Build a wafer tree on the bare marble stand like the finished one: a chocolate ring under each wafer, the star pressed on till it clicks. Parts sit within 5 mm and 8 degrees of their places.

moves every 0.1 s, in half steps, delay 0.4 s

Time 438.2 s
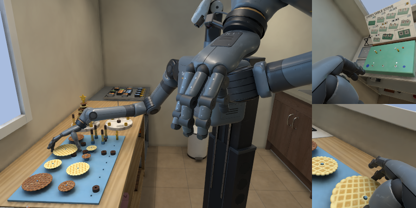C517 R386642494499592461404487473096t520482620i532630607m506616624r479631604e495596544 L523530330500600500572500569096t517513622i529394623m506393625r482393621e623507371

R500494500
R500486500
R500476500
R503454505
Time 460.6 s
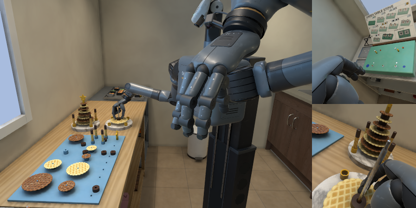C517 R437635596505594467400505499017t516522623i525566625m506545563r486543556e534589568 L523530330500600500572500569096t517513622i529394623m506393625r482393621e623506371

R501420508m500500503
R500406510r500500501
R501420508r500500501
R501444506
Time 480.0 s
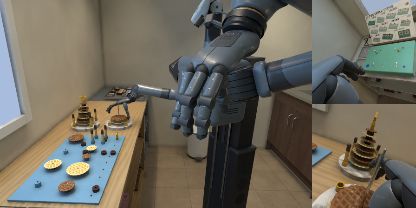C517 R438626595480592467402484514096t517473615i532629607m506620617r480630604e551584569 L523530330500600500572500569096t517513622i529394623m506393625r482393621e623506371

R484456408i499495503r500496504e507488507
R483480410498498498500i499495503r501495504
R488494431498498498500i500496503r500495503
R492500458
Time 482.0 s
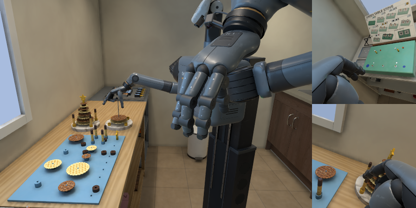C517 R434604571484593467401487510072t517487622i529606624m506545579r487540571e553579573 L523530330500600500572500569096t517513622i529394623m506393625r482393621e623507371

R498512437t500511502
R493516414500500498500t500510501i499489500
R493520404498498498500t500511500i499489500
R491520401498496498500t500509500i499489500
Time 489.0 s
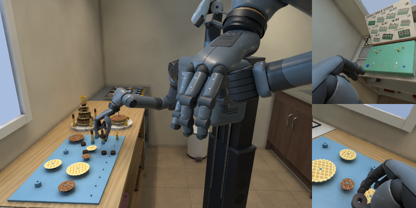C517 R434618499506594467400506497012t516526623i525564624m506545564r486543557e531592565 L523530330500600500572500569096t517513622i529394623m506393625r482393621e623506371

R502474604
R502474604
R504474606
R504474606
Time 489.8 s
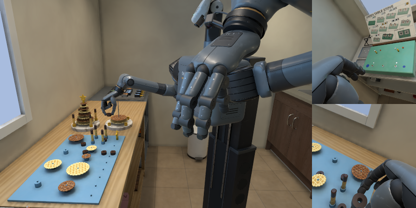C517 R434606546506594467400505497012t516526623i525564624m506545564r486543557e542580575 L523530330500600500572500569096t517513622i529394623m506393625r482393621e623506371

R506474606
R506478606
R508484604
R507490598
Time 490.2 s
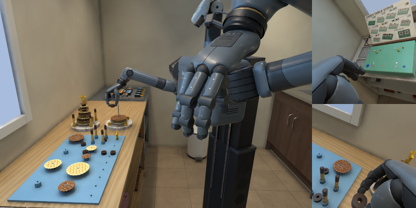C517 R435600569506594467400505496012t516526623i525564624m506545564r486543557e542576578 L523530330500600500572500569096t517513622i529394623m506393625r482393621e623506371

R505504576
R503516547
R501512522
Rt503508498i499493498
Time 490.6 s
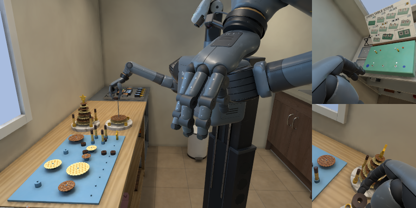C517 R436595593506594467400505496012t516526623i525564624m506545564r486543557e537571581 L523530330500600500572500569096t517513622i529394623m506393625r482393621e623506371

R500500498t503505499i500496499
Rt503504500i500497500m500499502r500500501
Rr500499502
Rt501504500i500496499m500499503
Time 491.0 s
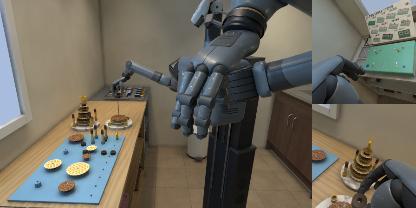C517 R436597602506594467400505496012t516526623i525564624m506545564r486543557e535571581 L523530331500600500572500569096t517513622i529394623m506393625r482393621e623506371

R501500492t500504499r500499502
R503502480
R504504474
R506506475e516502498
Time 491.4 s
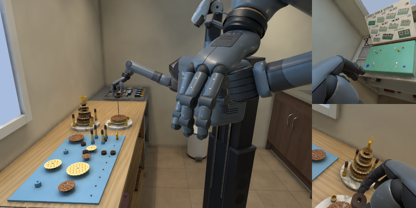C517 R436597602506595468400505496013t518526624i525565625m506544565r487542558e535571581 L523530330500600500572500569096t517513622i529394623m506393625r482393621e623506371

R505508483
R501512492
R500514500
R500516502
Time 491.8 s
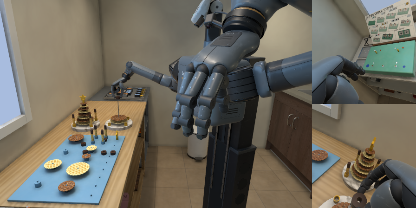C517 R437598598506595468400505496012t517526623i525565625m506544567r487541559e538572581 L523530330500600500572500569096t517513622i529394623m506393625r482393621e623507371

R500518500
R500520500
R500526500
R498534500
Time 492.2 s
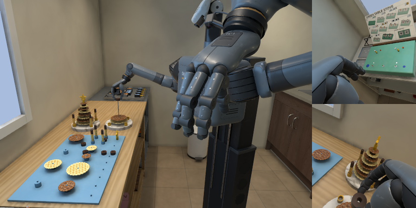C517 R437601596506595468400505496012t517526623i525565625m506544567r487541559e539573580 L523530330500600500572500569096t517513622i529394623m506393625r482393621e623507371

R498544500
R500556500
R500562500
R500564500
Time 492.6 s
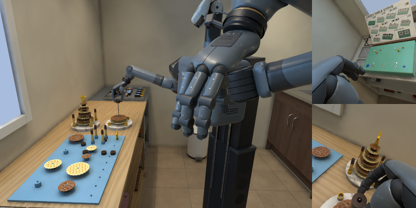C517 R437606596506595468400505496012t517526623i525565625m506544567r487541559e539575579 L523530330500600500572500569096t517513622i529394623m506393625r482393621e623507371

R500562500
R500558500
R500544500
R500530500
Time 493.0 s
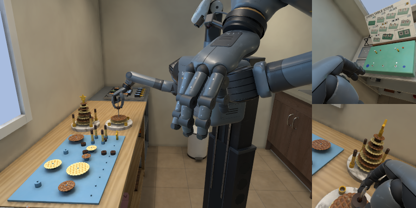C517 R437619596506594468400505496012t517526623i525565625m506544567r487541559e538579576 L523530330500600500572500569096t517513622i529394623m506393625r482393621e623507371

R500516500
hold
hold
R500500500500502500500t500503499
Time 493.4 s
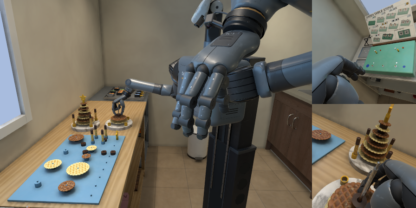C517 R437629596506594468400505496013t517526623i525565625m506544567r487541559e537581575 L523530330500600500572500569096t517513622i529394623m506393625r482393621e623507371

R500500500500504500500t500501500i500499500
Rt500499500i500501500
Rt500499500i500502500
Rt500498500i500502500
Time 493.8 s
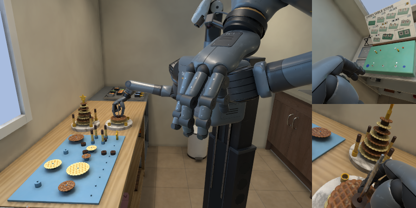C517 R437631596506595468400505496013t517526623i525565625m506544567r487541559e537582574 L523530330500600500572500569096t517513622i529394623m506393625r482393621e623507371

Rt500497500i500503500
Rt501494500i501506500m500500501r500500501
R500490502t500489500i501511500m500500504r500499504
R501468506500498500500t500485500i501515500m500500506r500499505
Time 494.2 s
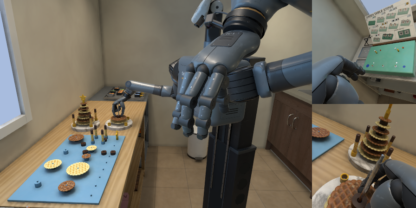C517 R437631596505595468400505498015t517524623i525567625m506544567r487541559e538582574 L523530330500600500572500569096t517513622i529394623m506393625r482393621e623507371

R501442508500496500500t500483500i502518500m500500506r500499505
R500418512t500482500i502518500
R500402510t500482499i502518500m500500502r500500502
R499398504t500484498i501515499m500500501
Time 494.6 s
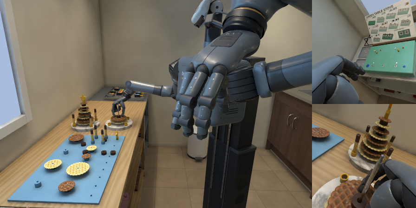C517 R437630596505594468400505498023t517519623i526573625m506544568r487541561e538582574 L523530330500600500572500569096t517513622i529394623m506393625r482393621e623507371

R496404485500502500500i501510498m500500501r500500501
R491420454e509480509
R485446427e512490504
R482478408500500502500e511504496
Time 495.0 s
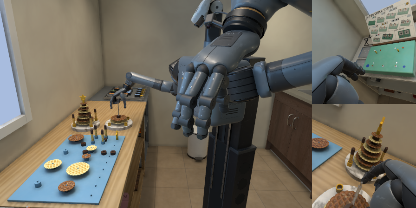C517 R437611599506595468400505496061t517494623i528599625m506544574r487540566e537575579 L523530330500600500572500569096t517513622i529394623m506393625r482393621e623507371

R481504400
R481520400
R483528402500502502500
R483530402
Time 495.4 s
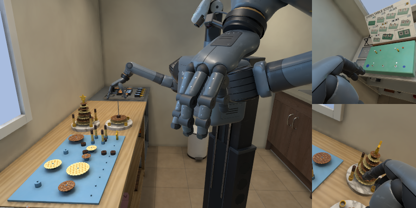C517 R435596587505595469400505498070t517487622i529602625m506544575r487540567e539573580 L523530330500600500572500569096t517513622i529394623m506393625r482393621e623506371

R483528402
R483528400498502502500
R483530400
R483530402
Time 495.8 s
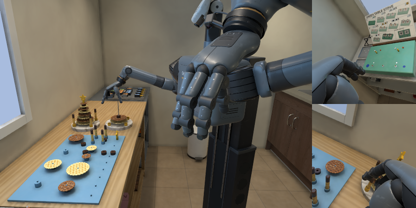C517 R431600567504595469400504499070t517487622i529602625m506544575r487540567e540576578 L523530330500600500572500569096t517513622i529394623m506393625r482393621e623506371

R483530402500500502500
R483530402502502502500
R483528402
R483528402
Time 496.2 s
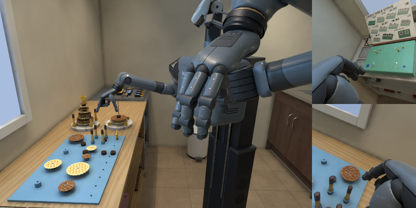C517 R428606545503595468400503500070t517487622i529602625m506544575r487540567e538580575 L523530330500600500572500569096t517513622i529394623m506393625r482393621e623506371

R483530402498502502500
R483530402
R483530402500500502500
R483530402
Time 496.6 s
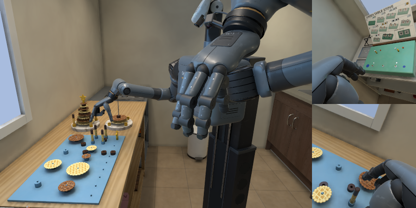C517 R424614521502595469400502501070t517487622i529603625m506544575r487540567e528587569 L523530330500600500572500569096t517513622i529394623m506393625r482393621e623506371

R482530404500502502500
R482530404
R483530402
R483532402500502500500
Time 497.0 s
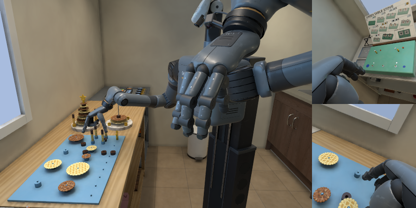C517 R421620499501595469400501502070t517487622i529603625m506544575r487540567e519595559 L523530330500600500572500569096t517513622i529394623m506393625r482393621e623506371

R482534404
R484534406
R486534419
R491534442e481506463
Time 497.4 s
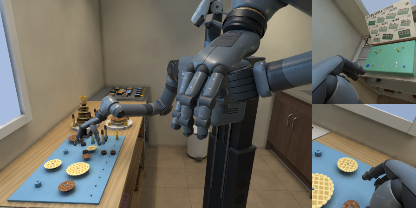C517 R417627477500595469400500503070t517487622i529603625m506544575r487540567e510601545 L523530330500600500572500569096t517513622i529394623m506393625r482393621e623506371

R495526467
R498512490
R500502498
hold
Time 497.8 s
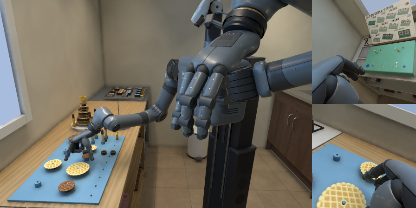C517 R415635457500595470400501503070t517487622i529603624m506544575r487540567e504604533 L523530330500600500572500569096t517513622i529394623m506393625r482393621e623506371

hold
hold
hold
hold
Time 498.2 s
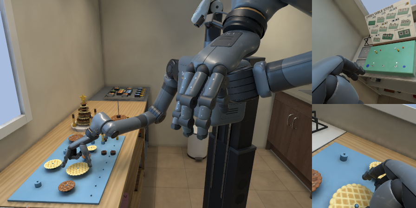C517 R414638455499595469400500503070t517487622i529603624m506544575r487540567e503604532 L523530330500600500572500569096t517513622i529394623m506393625r482393621e623506371

Rt500502501
Rt499492497
Rt499490496
hold
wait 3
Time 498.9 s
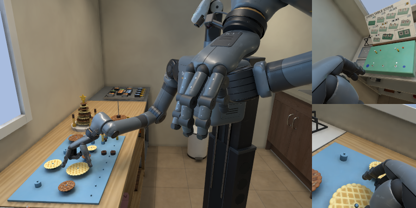C517 R414638455499595469400500503075t516482620i529604624m506544575r487540567e503604532 L523530330500600500572500569096t517513622i529394623m506393625r482393621e623506371

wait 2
R500510500500500502500
R502522498
R502522498
R500516498
R500510500
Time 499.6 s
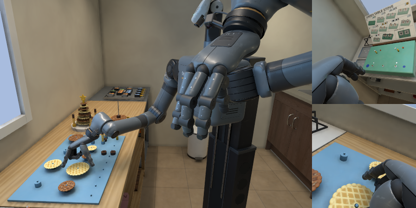C517 R414638455499595469400500503080t516478618i529604624m506544575r487540567e503604532 L523530330500600500572500569096t517513622i529394623m506393625r482393621e623506371

hold
hold
R500498502t501512505i500497501
Rt501514506i499495501
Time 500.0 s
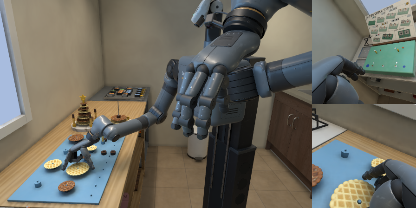C517 R415642454498595469400499503080t516478618i529604624m506544575r487540567e505605531 L523530330500600500572500569096t517513622i529394623m506393625r482393621e623506371

R500498502
Rt501505502i500499500
Rt501509503i500497501m500500498r500500498
Rt501510503i500496501m500500497r500500497
Rt500509503
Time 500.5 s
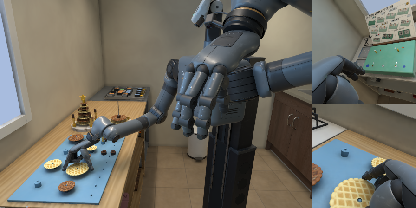C517 R415642454498595469400499503072t516484621i529601625m506544575r487540567e505605531 L523530330500600500572500569096t517513622i529394623m506393625r482393621e623506371

Ri500496501m500500497r500500497
Ri500496501m500500497r500500497
hold
Ri500496501m500500497r500500497
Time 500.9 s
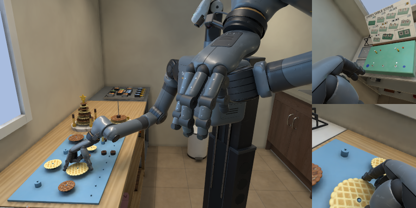C517 R415642455498595469400499503069t517487622i528600626m506544573r487540564e505605531 L523530330500600500572500569096t517513622i529394623m506393625r482393621e623506371

hold
Ri500496501m500500497r500501498
R500496500
R502492500
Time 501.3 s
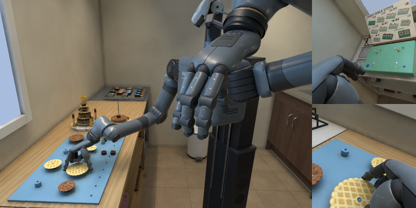C517 R415642454498595469400499503068t516487622i528599626m506544569r487540560e505605531 L523530330500600500572500569096t517513622i529394623m506393625r482393621e623506371

R500486500i500496501m500501498r500501499
R501482506
R505470531
R511462560
R513460583
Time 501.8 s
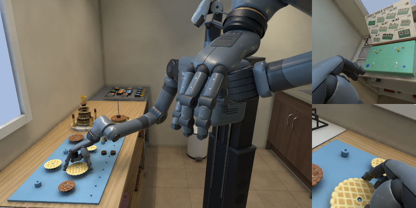C517 R415641454498595469400499503068t516487622i528600626m506544566r487541559e505605531 L523530330500600500572500569096t517513622i529394623m506393625r482393621e623506371

R516464596e531480574
R517466602
R517468602
R517470600
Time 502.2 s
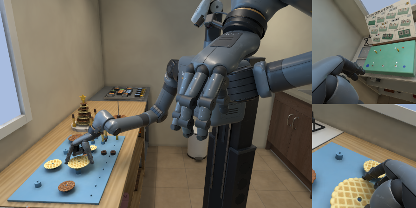C517 R416635461498595469400499503068t516488622i528600625m506545565r487542558e507604537 L523530330500600500572500569096t517513622i529394623m506393625r482393621e623506371

R517470600t500505501i500494501
R515468601
R515468601
R517470602
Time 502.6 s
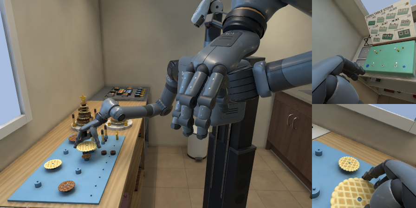C517 R419627483498595469400499503068t516488622i528600625m506545565r487542558e514599553 L523530331500600500572500569096t517513622i529394623m506393625r482393621e623506371

R517470602
R517470602
R515470599
R515470601
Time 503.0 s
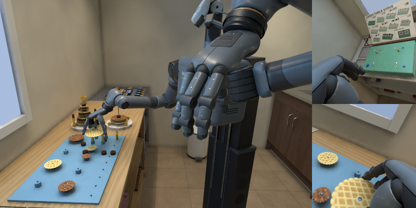C517 R422619509498595469400499503067t516488622i528599625m506545565r487542558e527589568 L523530330500600500572500569096t517513622i529394623m506393625r482393621e623506371

R515470601
R517470602
R517470602
R515470601
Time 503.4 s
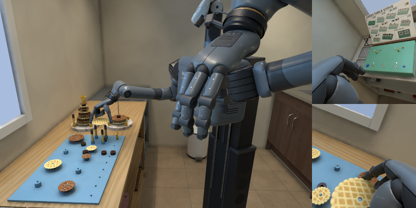C517 R425612531498595468400499503067t516488622i528599625m506545565r487542558e536581575 L523530330500600500572500569096t517513622i529394623m506393625r482393621e623506371

R515470601
R516470604
R516470604
R515470601502500498500
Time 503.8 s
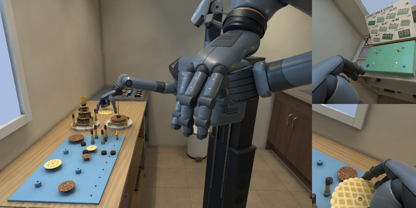C517 R428607551499595468400500503067t516488622i528599625m506545565r487542558e541576577 L523530330500600500572500569096t517513622i529394623m506393625r482393621e623506371

R515472601
R517474602
R516482604
R515498601e478480513
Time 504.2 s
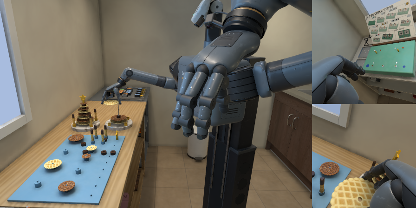C517 R431599577499595468400500503067t516488622i528599625m506545565r487542558e543571580 L523530330500600500572500569096t517513622i529394623m506393625r482393621e623506371

R514514593e476484510
R509530562e483496503
R504536529
R501524508
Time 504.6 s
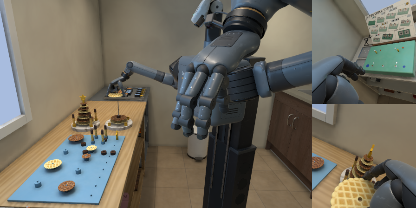C517 R434594600499595468400500503067t516488622i528599625m506545565r487542558e539567583 L523530330500600500572500569096t517513622i529394623m506393625r482393621e623507371

R500508500
hold
hold
R501502480
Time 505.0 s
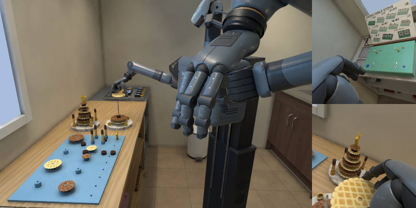C517 R436600612499595468400500503067t516488622i528599625m506545565r487542558e536567583 L523530331500600500572500569096t517513622i529394623m506393625r482393621e623507371

R502502460
R504502446498500502500
R505502442
R504504450
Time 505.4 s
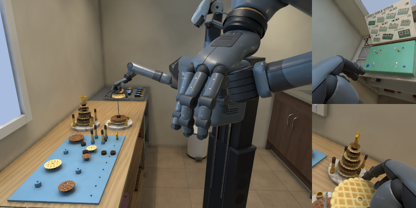C517 R436601611499595469400500503067t516488622i528599625m506545565r487542558e537568583 L523530330500600500572500569096t517513622i529394623m506393625r482393621e623507371

R502506464498498500500
R501512482
R499514496
R500516500
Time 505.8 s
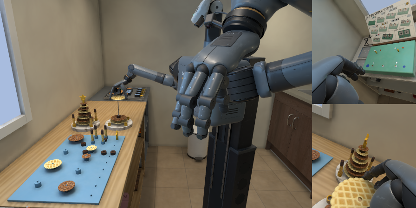C517 R437601599498595468400499503067t516488622i528599625m506545565r487542558e543571581 L523530330500600500572500569096t517513622i529394623m506393625r482393621e623507371

R500516500
R500518500t502504502
R500520500
R500528500t501509503i499494502
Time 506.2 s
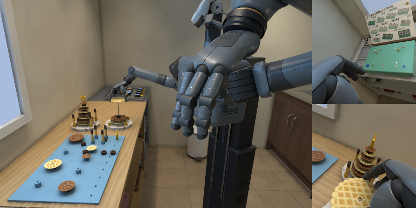C517 R437604596499594467400500502067t516488622i528599625m506545565r487542558e543572580 L523530331500600500572500569096t517513622i529394623m506393625r482393621e623507371

R500536500i499490501
R500544500
R500552500
R500558500e499512492
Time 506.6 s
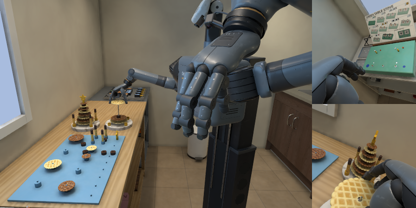C517 R437608596499594467400500502068t517487622i528599625m506545565r487542558e543574579 L523530330500600500572500569096t517513622i529394623m506393625r482393621e623507371

R498556500
R498552500
R500546500
R500530500
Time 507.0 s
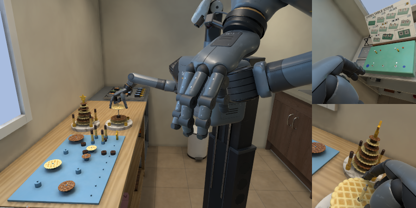C517 R437619596499594467400500502067t516488622i528597625m506545565r487542558e543577577 L523530330500600500572500569096t517513622i529394623m506393625r482393621e623507371

R500516500
R500506500
R502502500
hold
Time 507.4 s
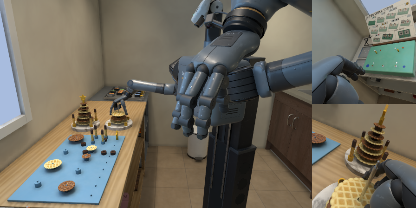C517 R437630596499594467400500502067t516488622i528597625m506545565r487542558e542580575 L523530331500600500572500569096t517513622i529394623m506393625r482393621e623507371

R500502500
hold
Rt499493497i500503499
Ri500504499
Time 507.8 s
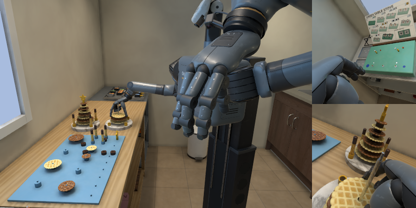C517 R437631596499594467400500502067t516488622i528597625m506545565r487542558e542580575 L523530330500600500572500569096t517513622i529394623m506393625r482393621e623506371

Rt499492497
Rt499493497i500504499
Rt499495498i500504499
Rt499496498
